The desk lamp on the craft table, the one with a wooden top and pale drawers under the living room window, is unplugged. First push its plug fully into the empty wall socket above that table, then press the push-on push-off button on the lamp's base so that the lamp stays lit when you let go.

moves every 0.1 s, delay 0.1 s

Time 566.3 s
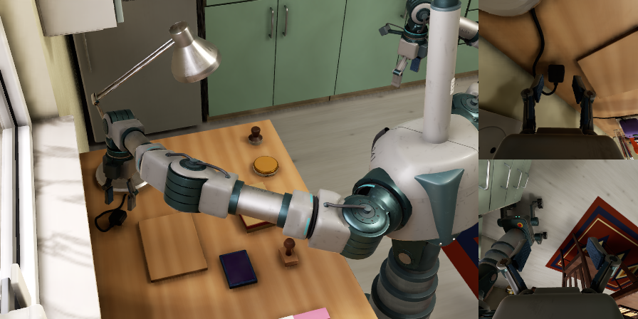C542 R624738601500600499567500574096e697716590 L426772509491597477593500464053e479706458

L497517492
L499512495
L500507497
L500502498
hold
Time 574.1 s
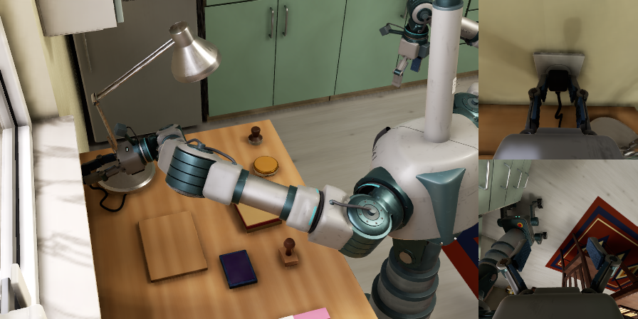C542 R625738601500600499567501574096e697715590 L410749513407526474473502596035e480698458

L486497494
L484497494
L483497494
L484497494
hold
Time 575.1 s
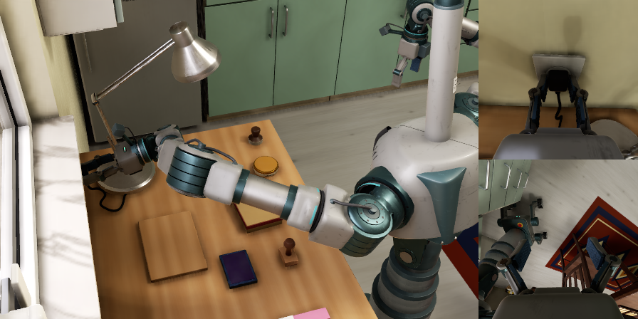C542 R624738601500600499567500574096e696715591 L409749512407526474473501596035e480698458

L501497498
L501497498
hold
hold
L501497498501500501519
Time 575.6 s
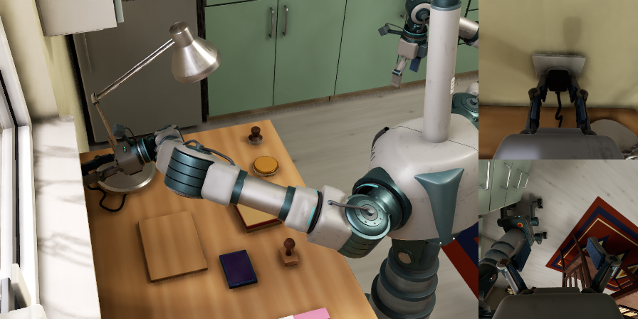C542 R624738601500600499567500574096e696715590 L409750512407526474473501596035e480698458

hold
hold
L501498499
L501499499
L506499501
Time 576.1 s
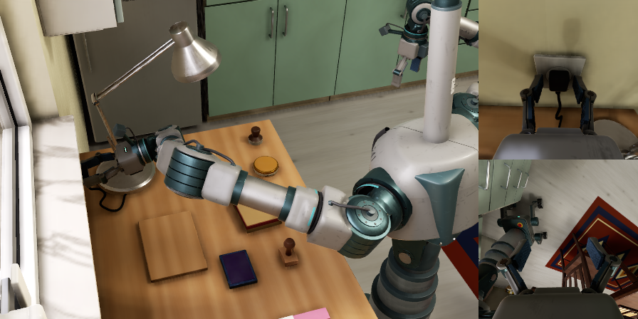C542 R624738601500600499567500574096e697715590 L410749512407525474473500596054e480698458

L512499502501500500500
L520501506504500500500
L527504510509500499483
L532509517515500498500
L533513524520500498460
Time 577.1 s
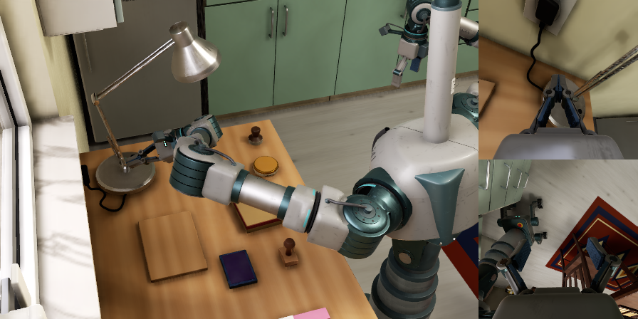C542 R624738601500600499567500574096e697715590 L434760536410542491469451582000e481705466

L508516546526496493500
L503515544526496492500
L498514540525496492500
L492512533525495491500
L487511525525495490500
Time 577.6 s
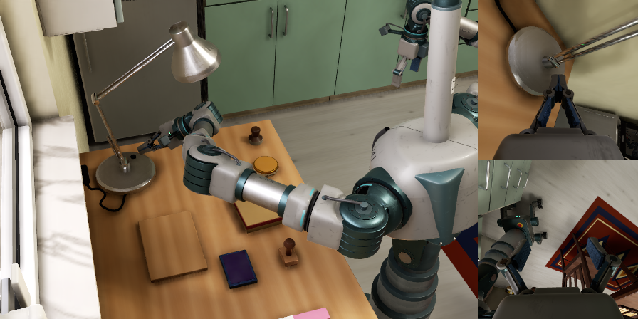C542 R624738601500600499567500574096e696715590 L436770561417556506453425548000e486716480

L484508516522495491500
L484505509518496492500
L488501504512497494500
L491500500507498497500
L495498499504500499500
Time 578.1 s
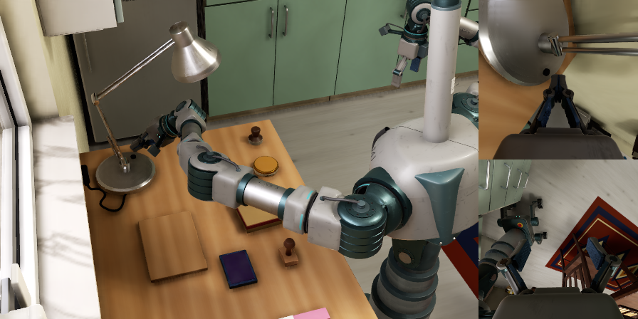C542 R624738601500600499567500574096e696715590 L429774568425564518439423518000e487723482

L498498498
hold
hold
L499501498
L498504498500499500500
L498508498500499499500
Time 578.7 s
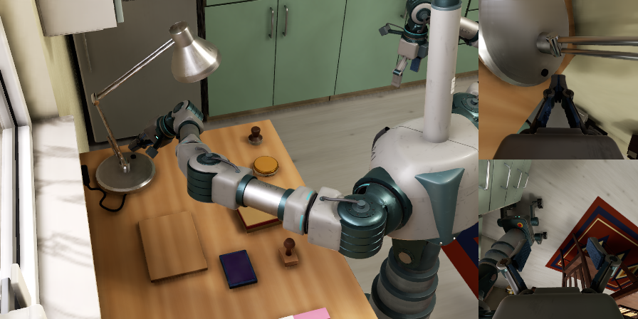C542 R624738601500600499567500574096e696715590 L428774568425563520439423516000e487723481

L499509499
L500509499
L501509499
L500506498
L500504498
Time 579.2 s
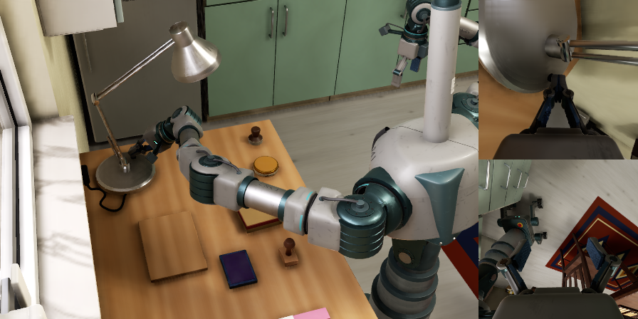C542 R624738601500600499567500574096e697715590 L427780568426564519438423516000e488726482

hold
hold
hold
L500497498
L501492499
L507484500
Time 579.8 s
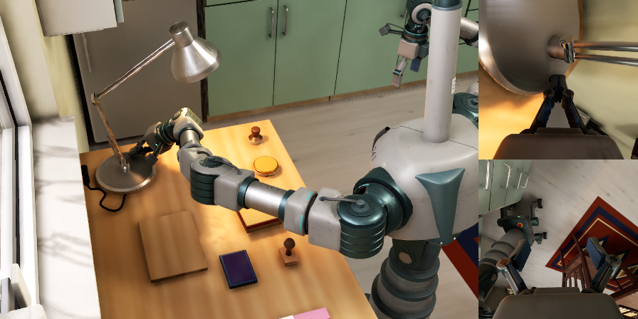C542 R624738601500600499567500574096e696715590 L427780568426564519438423516000e488727483

L515478502500500500510
L527479506
L538485509500500500537
L544490511
L545495510499500500531
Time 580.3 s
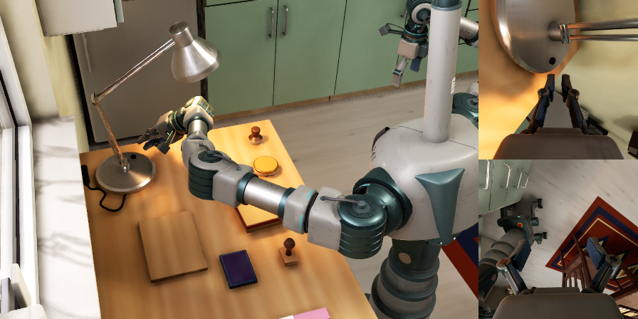C542 R624738601500600499567500574096e697715590 L438772571426564520438423516019e488722483

L535497507
L522498505
L510499502
hold
hold
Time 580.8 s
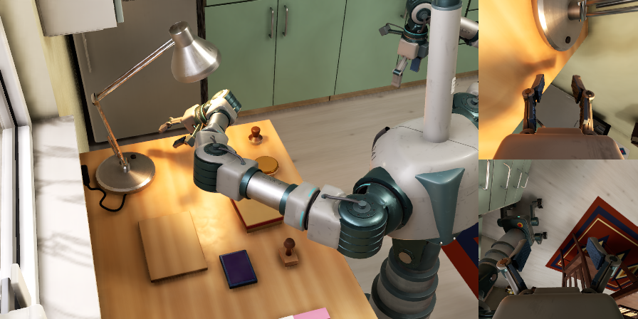C542 R624738601500600499567501574096e696715590 L453771576425564519438423516050e490721487

hold
hold
hold
hold
hold
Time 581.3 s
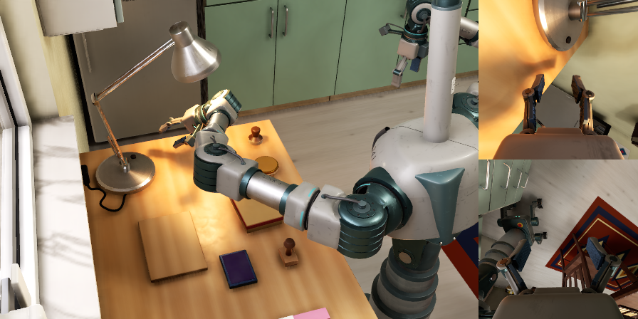C542 R624738601500600499567500574096e696715590 L453771575426564519438423516050e490721487

hold
hold
hold
hold
hold
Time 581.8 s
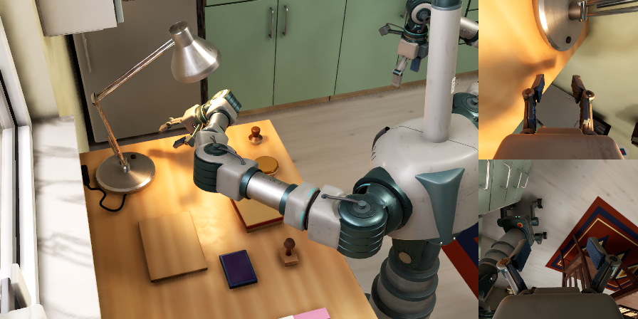C542 R624738601500600499567500574096e696715590 L453771575426564519438423516050e490721487

done
